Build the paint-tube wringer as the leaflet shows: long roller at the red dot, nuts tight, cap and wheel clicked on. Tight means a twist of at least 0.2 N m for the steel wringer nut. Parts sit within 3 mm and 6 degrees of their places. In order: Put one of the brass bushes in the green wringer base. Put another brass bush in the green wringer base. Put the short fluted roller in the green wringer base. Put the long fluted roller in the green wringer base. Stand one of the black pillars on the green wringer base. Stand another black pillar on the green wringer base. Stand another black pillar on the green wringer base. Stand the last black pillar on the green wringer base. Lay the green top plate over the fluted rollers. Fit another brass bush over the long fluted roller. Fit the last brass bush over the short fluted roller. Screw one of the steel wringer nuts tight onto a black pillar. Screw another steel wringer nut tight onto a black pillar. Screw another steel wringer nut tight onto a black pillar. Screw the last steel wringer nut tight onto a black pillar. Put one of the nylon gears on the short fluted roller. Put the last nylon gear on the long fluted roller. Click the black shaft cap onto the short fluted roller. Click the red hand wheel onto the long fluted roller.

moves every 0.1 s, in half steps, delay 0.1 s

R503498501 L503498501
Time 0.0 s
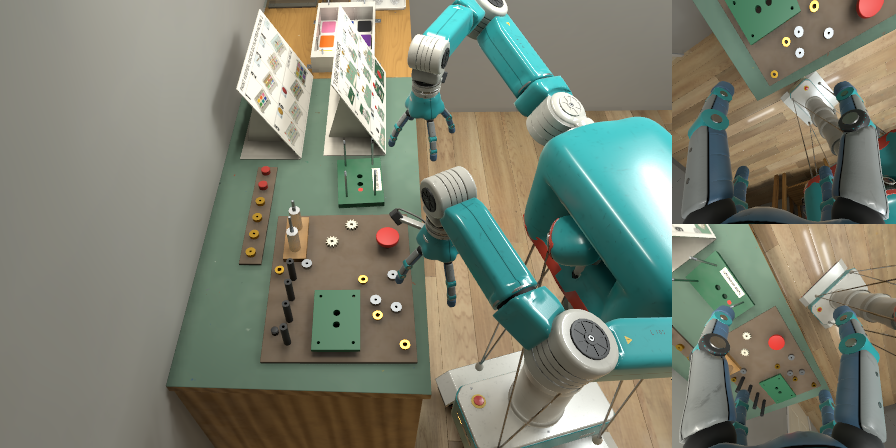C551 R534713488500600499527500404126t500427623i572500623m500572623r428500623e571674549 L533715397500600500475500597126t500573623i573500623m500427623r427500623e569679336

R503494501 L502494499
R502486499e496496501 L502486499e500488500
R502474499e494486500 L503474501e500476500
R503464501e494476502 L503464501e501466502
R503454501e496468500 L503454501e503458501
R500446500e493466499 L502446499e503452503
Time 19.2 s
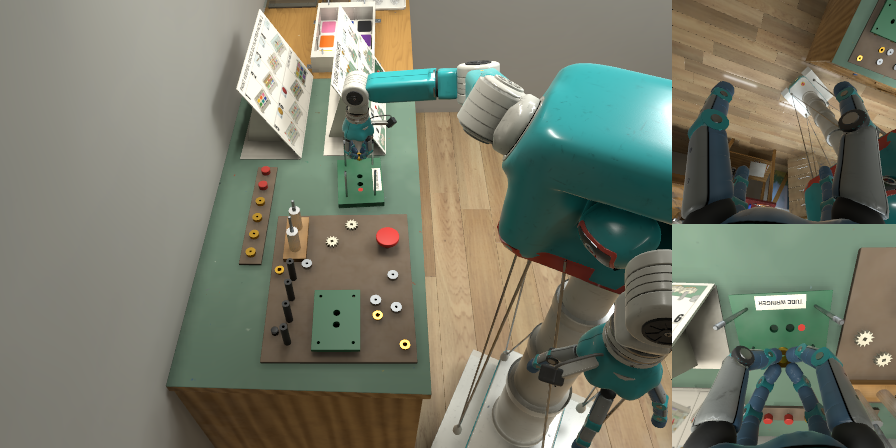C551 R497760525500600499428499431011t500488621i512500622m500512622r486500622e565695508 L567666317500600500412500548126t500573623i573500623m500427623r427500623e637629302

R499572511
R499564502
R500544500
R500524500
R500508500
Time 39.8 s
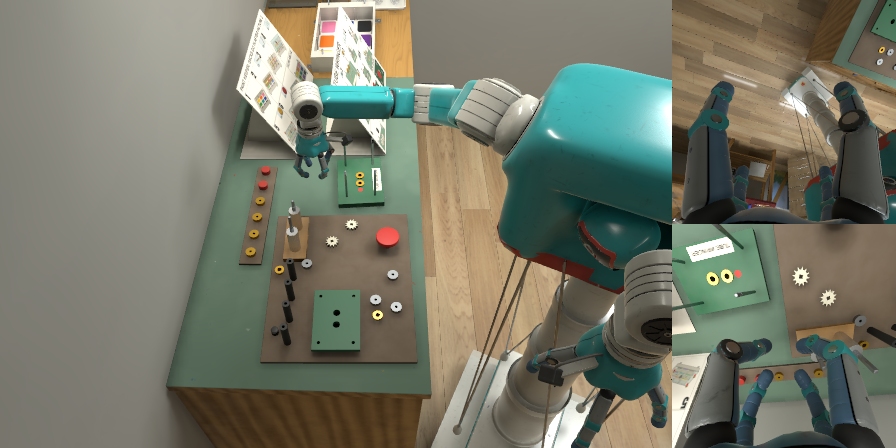C551 R467745494500600500418500443040t500473623i527500623m500526623r473500623e540702502 L567666317500600500412500548126t500573623i573500623m500427623r427500623e637629302

R436506439500514500500e430488481
R450518455500510500500e449492481
R469526472499508502500
R486526487
R497520497
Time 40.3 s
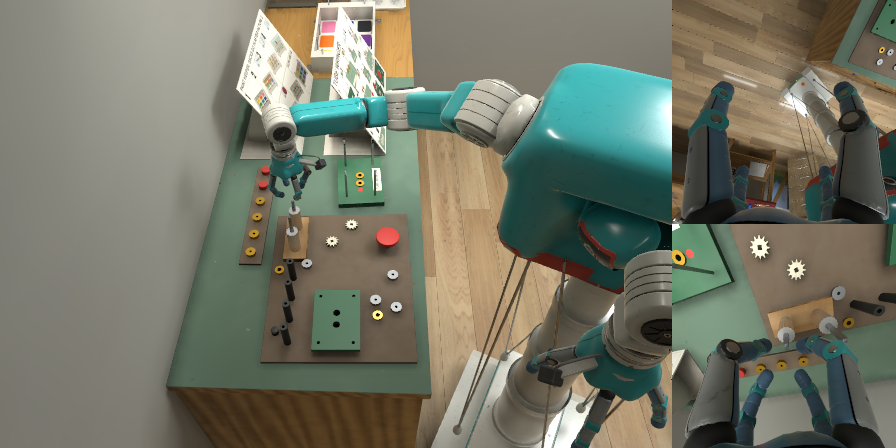C551 R454750482500600500412500452040t500473623i527500623m500526623r473500623e525701497 L567666317500600500412500548126t500573623i573500623m500427623r427500623e637629302

R502510501500500500500
R502502501
hold
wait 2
R501514503
R501532503
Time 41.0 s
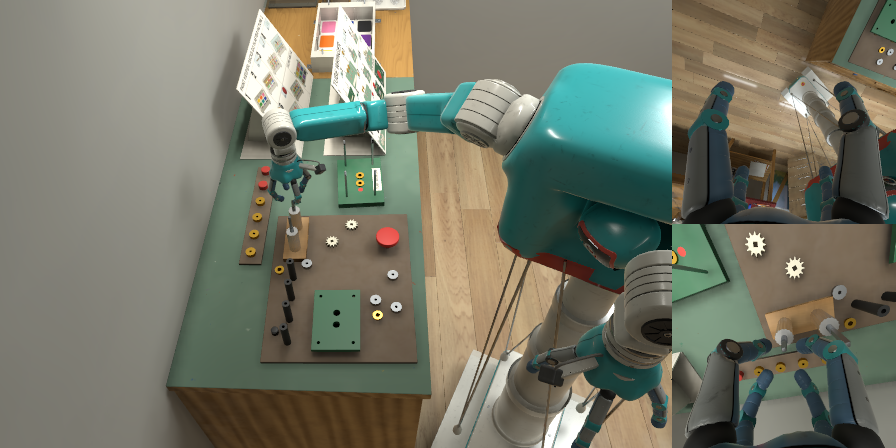C551 R454752482500600500412500452040t500473623i527500623m500526623r473500623e525702496 L567666317500600500412500548126t500573623i573500623m500427623r427500623e637629302

R501550503
R501560503
R500554500
R502540501
R500522500
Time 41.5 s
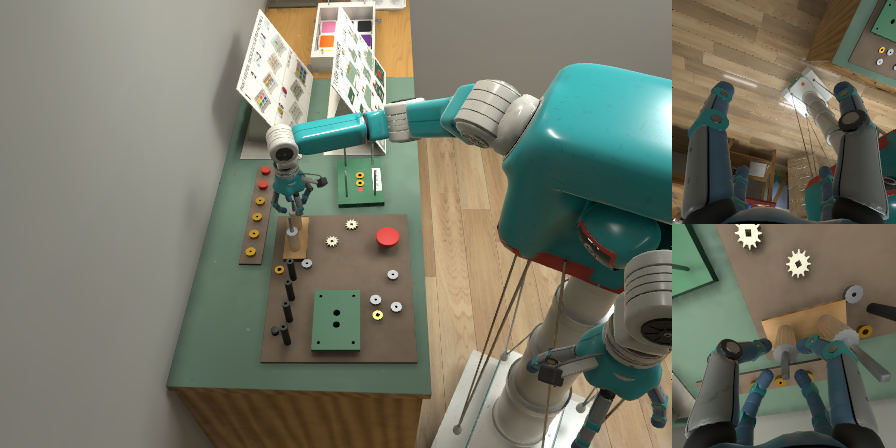C551 R454765482500600500412500452040t500473623i527500623m500526623r473500623e525706493 L567666317500600500412500548126t500573623i573500623m500427623r427500623e637629302

R500512500
hold
hold
hold
Rt500505500i495500500m500495500r505500500
hold
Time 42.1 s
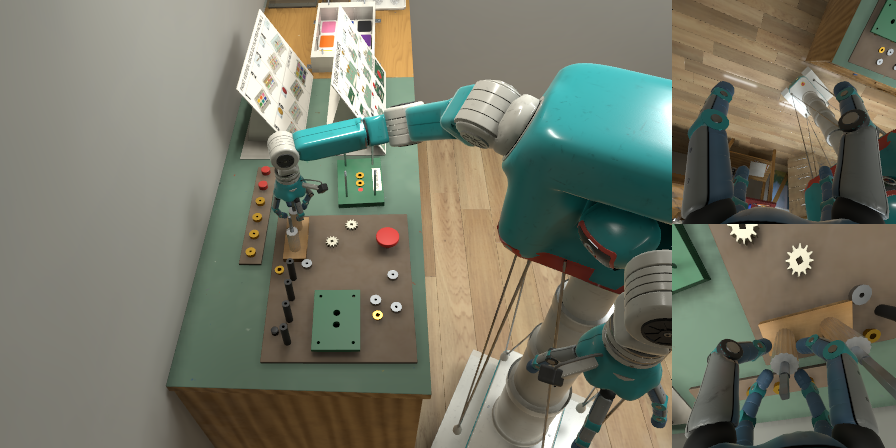C551 R454769482500600500412500452040t500473623i527500623m500526623r473500623e525707492 L567666317500600500412500548126t500573623i573500623m500427623r427500623e637629302

Rt500505500r505500500
Rt500505500i495500500m500495500r505500500
Rt500505500i495500500m500495500r505500500
Rt500505500i495500500m500495500r505500500
Rt500499500i500500499m500500499r503500500
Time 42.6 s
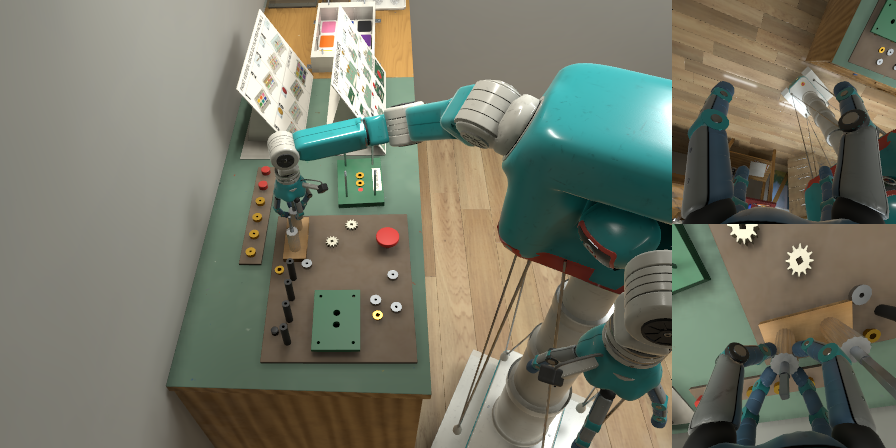C551 R454769482500600500412500452027t500480623i521500623m500521623r480500623e525707492 L567666317500600500412500548126t500573623i573500623m500427623r427500623e637629302

Rt500512494i482500491m500482491r517500491
Rt500524485i467500477m500467477r532500477
Rt500525484i465500476m500465476r534500475
R502494501t500522486i469500479m500469479r530500479
R502486501t500522487i469500480m500469480r530500480
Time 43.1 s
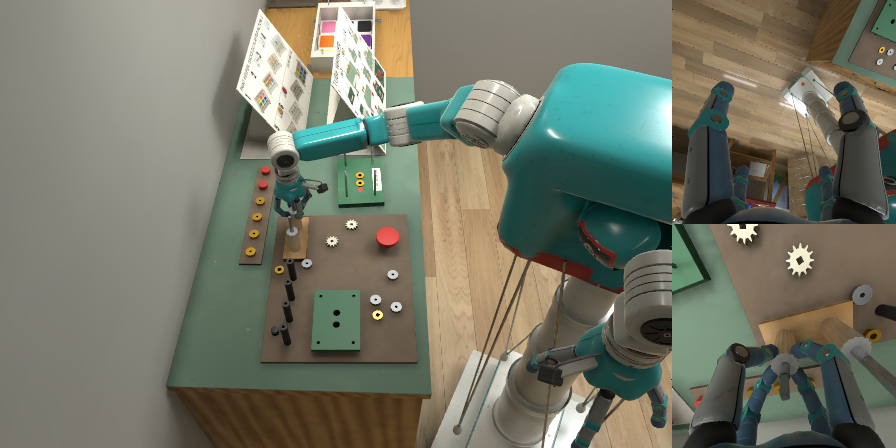C551 R454769482500600500412500452023t500482622i519500622m500519622r483500622e525707492 L567666317500600500412500548126t500573623i573500623m500427623r427500623e637629302

R502472501
R499456502
R504448515500496500500
R514448542500492500500t500524484i466500475m500466475r533500475
R526456567500490500500t500527482i463500471m500463471r536500471
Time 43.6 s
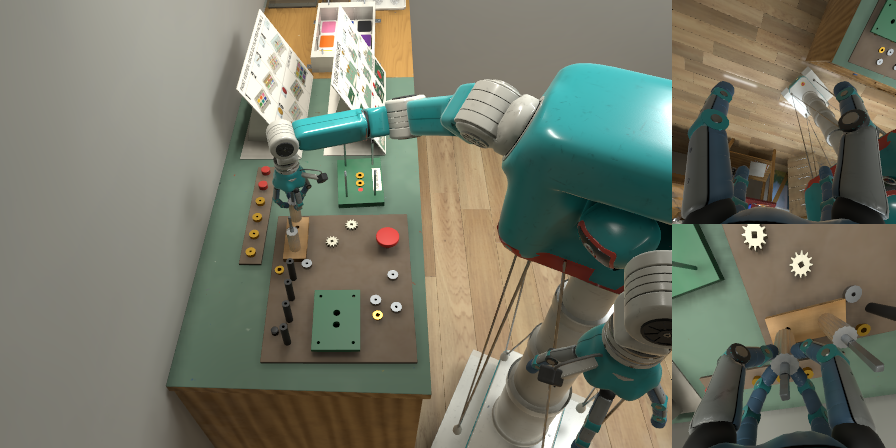C551 R454760484500600500413500450023t500482622i519500622m500519622r483500622e526704495 L567666317500600500412500548126t500573623i573500623m500427623r427500623e637629302

R537466583498488499500t500529479i460500467m500460467r539500467
R547476590498488499500
R556484590500488500500
R561490583500488500500
R567494579501488498500
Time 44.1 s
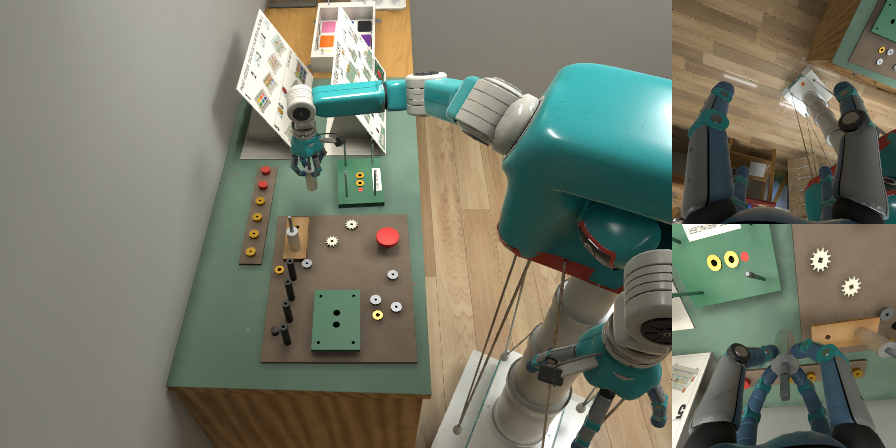C551 R466754506500600500419499441022t500483622i519500622m500519622r483500622e537697505 L567666317500600500412500548126t500573623i573500623m500427623r427500623e637629302

R573500576501488498500
R578504569500488500500e569504508
R582510562500486500500e571522493
R584518552500486500500e568530485
R574526541500490500500e558522485
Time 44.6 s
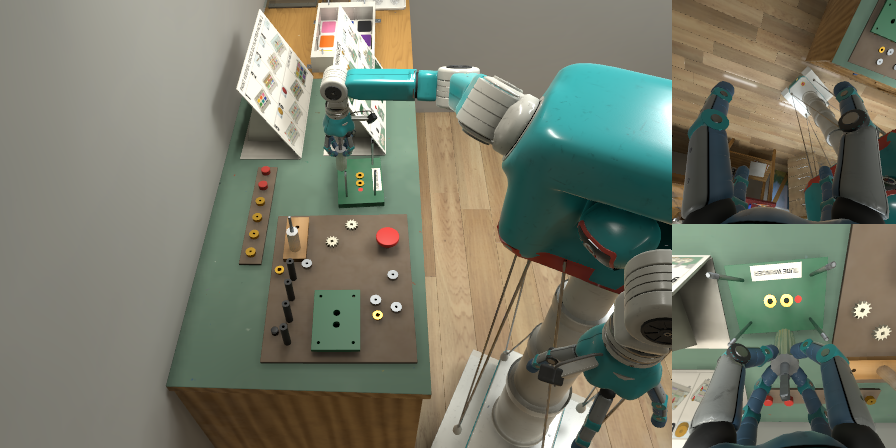C551 R486755525500600500427500432022t500483622i519500622m500519622r483500622e555696508 L567666317500600500412500548126t500573623i573500623m500427623r427500623e637629302

R555534528500492500500e538516489
R530530516501494498500
R513526506
R502516501
hold
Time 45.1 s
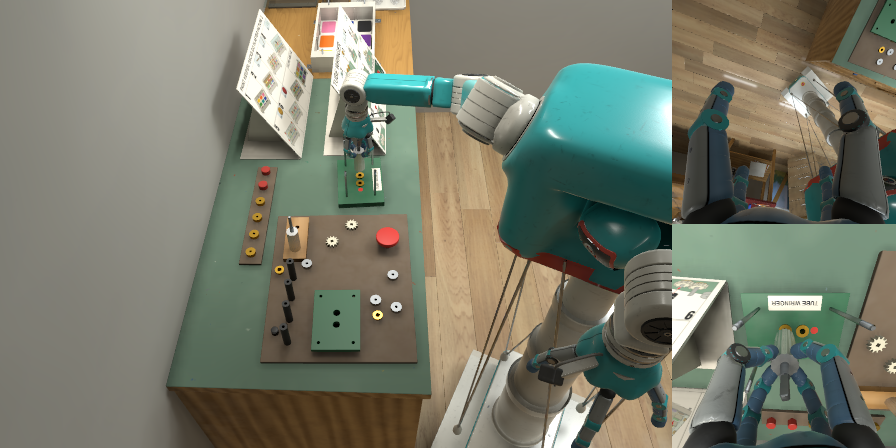C551 R496763530500600500431500428022t500483622i519500622m500519622r483500622e563699506 L567666317500600500412500548126t500573623i573500623m500427623r427500623e637629302

hold
hold
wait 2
R500502500
R498506499
R498510499
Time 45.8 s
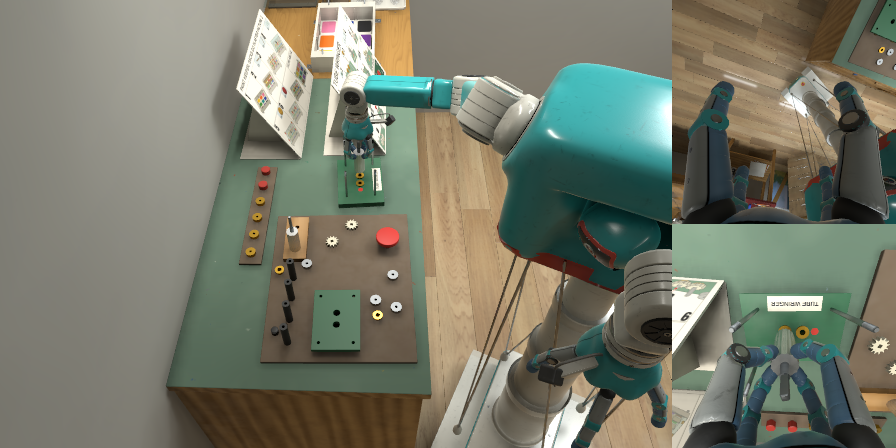C551 R496765530500600500431500428022t500483622i519500622m500519622r483500622e563700505 L567666317500600500412500548126t500573623i573500623m500427623r427500623e637629302

R499510502
R502508501
R500506500
R500502500499500502500
hold
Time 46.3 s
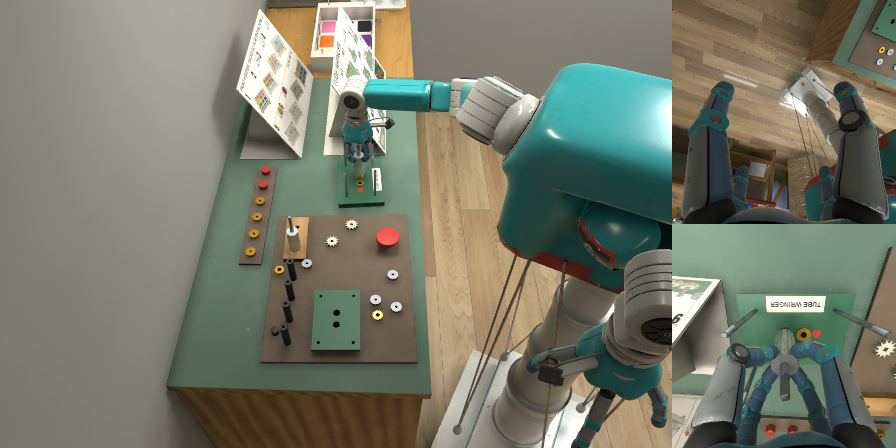C551 R496768530501600500431500428022t500483622i519500622m500519622r483500622e562701505 L567666317500600500412500548126t500573623i573500623m500427623r427500623e637629302

hold
R501504498
R501512498
R501510498
R500504500
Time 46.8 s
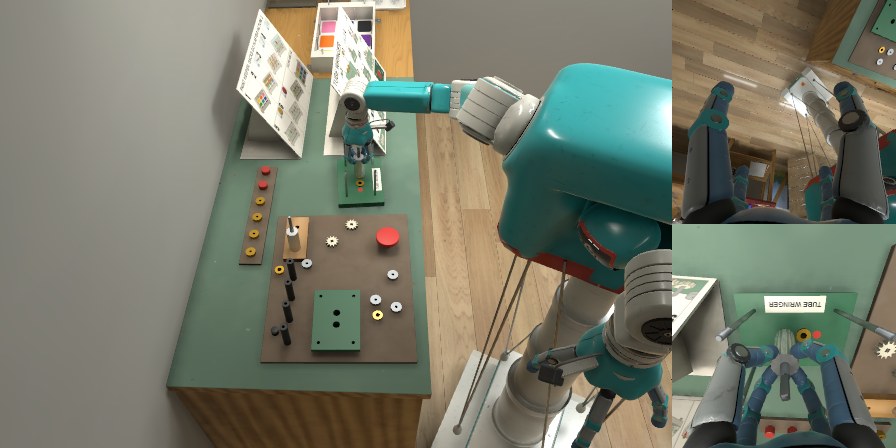C551 R496769530500600500431500428022t500483622i519500622m500519622r483500622e562702504 L567666317500600500412500548126t500573623i573500623m500427623r427500623e637629302

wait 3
Rt500523486i467500478m501467478r532500478
Rt500508496i487500494m500487494r512500494
Rt500499500i501500500m500501500r499500500
R502500501t500498500i502500500m500502500r498500500
Rt500497500i503500500m500503500r497500500
Rt500497500i503500500m500503500r497500500
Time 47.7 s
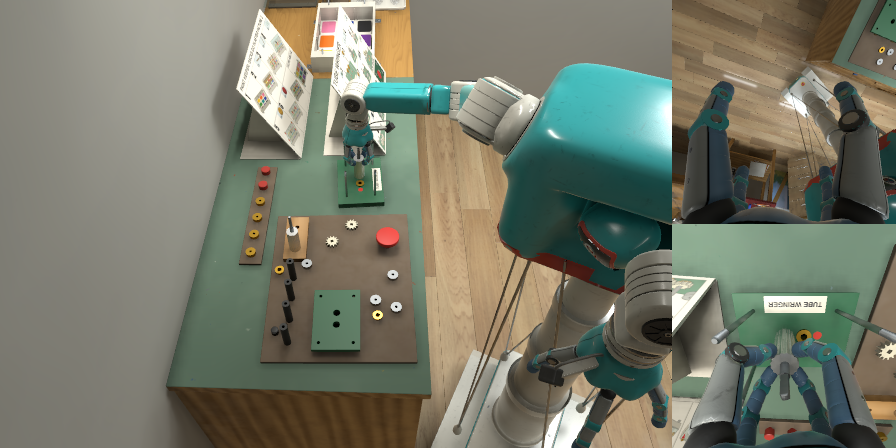C551 R496770530500600500431499428027t500480623i521500623m500521623r481500623e562702504 L567666317500600500412500548126t500573623i573500623m500427623r427500623e637629302

Rt500494500i506500500m500506500r493500500
R500498500i504500500m500505500
hold
hold
hold
